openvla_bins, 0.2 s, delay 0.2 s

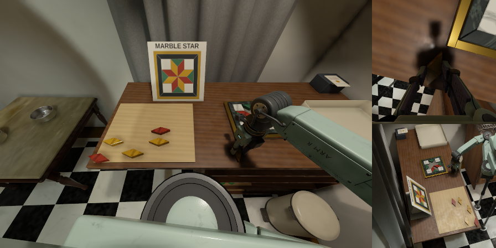R 218 106 515, 0 61 79, 96 -22 17, 34. Base. Camera 1303, 0 -61 -79

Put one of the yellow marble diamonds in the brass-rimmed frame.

128 121 119 128 128 128 3 128 128 128
